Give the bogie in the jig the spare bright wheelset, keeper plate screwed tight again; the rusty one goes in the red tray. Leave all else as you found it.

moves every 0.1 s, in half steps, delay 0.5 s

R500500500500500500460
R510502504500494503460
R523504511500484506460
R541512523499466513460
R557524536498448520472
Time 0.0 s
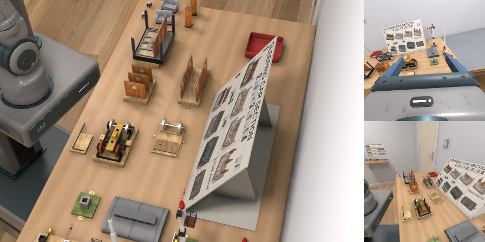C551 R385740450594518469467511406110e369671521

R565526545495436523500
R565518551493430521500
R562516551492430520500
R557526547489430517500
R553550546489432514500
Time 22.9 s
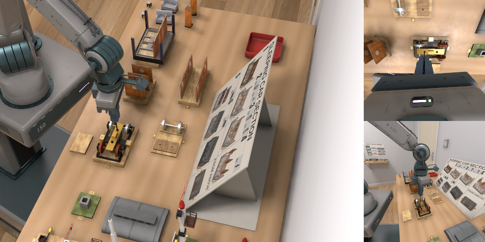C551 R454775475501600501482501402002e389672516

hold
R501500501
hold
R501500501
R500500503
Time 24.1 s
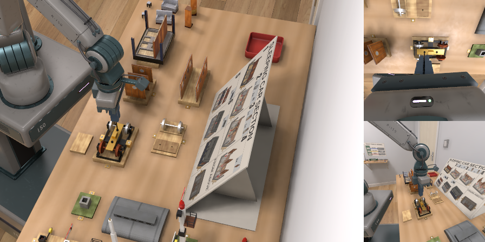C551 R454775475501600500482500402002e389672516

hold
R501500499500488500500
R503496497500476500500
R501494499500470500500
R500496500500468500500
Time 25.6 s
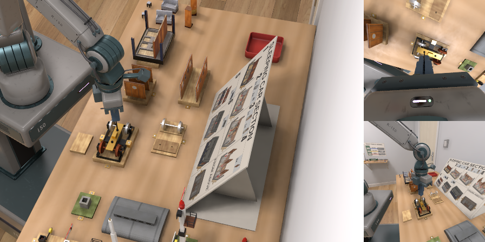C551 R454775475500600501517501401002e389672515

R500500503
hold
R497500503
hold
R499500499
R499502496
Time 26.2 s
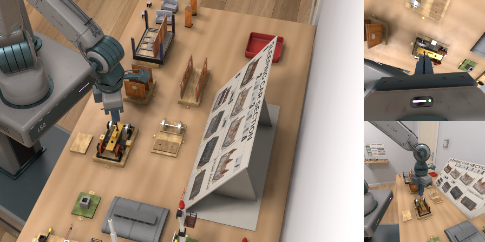C551 R454775475500600501516501401002e389672515

R500504497
hold
hold
R501500499
R501496499
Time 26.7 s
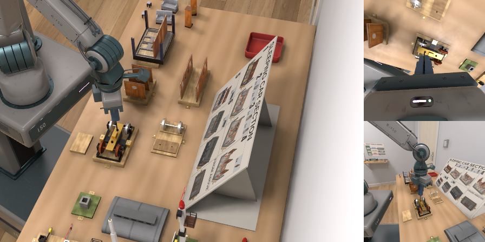C551 R454775475500600501517501401002e389672515

hold
hold
R500502500
R499504499
R500504500
hold
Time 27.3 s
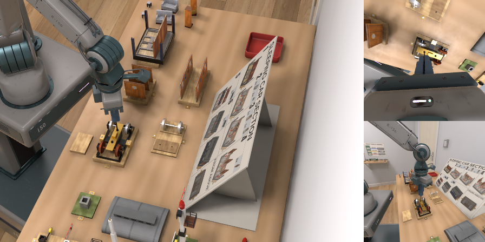C551 R454775475500600501516501401002e389672515

R501500501
hold
R500500503
hold
R499500501
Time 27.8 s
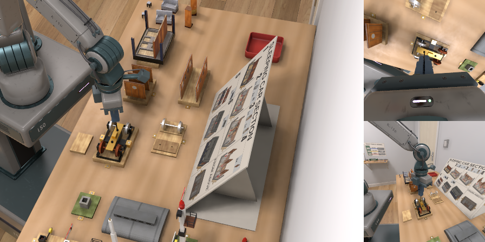C551 R454775475500600501516501401002e389672515

hold
R497500500
hold
R499502499
R500504500
hold
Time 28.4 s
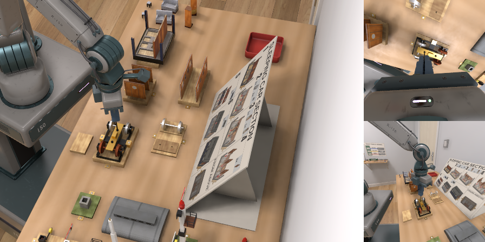C551 R454775475500600500516500401002e389672516

R500504500
hold
hold
R500500500500450500500
R500500500500400500500e493500490
R499500501500382500500
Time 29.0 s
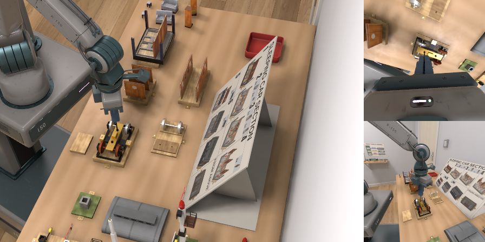C551 R454775475501600500516500401002e389672515

R500500500500382500500
R500500500500382500500
R500500500500382500500
R500500500500380500500e493502487
R500500500499380501500
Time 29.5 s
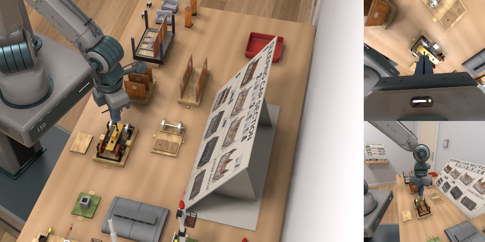C551 R454776475501600500569500427002e388672514

R500500500500382500500
R500500500500382500500
R500500500500380500500e490502485
R501500499500380500500
R501500499500382500500
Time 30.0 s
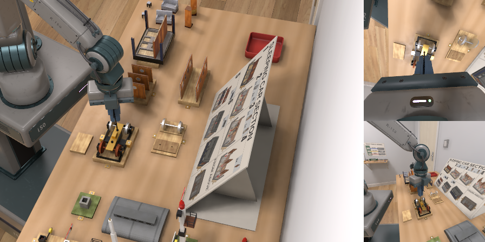C551 R454776475500600500591500541002e387672512

R501500499500382500500e485506478
R501500499500382500500
R501500499501380499500e477510464
R500500500500380497500
R500500500500382497500e469518445
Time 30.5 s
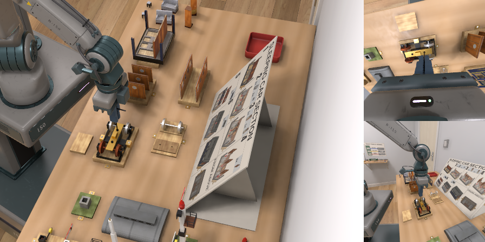C551 R454776475500600500514500599002e384673508

R501500501500382500500
R503500500501382501500
R501500501501382499500
R500500500501382499500
R500500500501380499500
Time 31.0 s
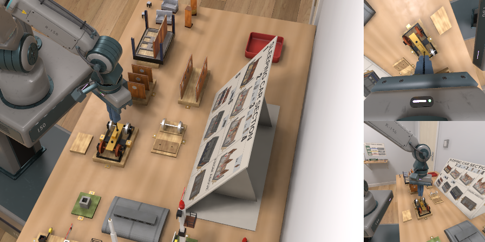C551 R454776475501600500417501555002e378676497

R501498501503390500500
R500492500501432499500
R500488500500484500500
R501490501500546500500
R501498501500594500500
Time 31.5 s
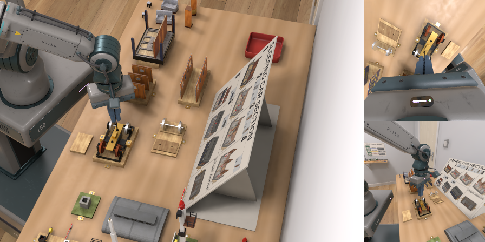C551 R454775475501600500414501449002e371687477

R499500501500616500500
R497500500500620500500
R499500499500618500500
R500500500500618500500
R500500500500618500500
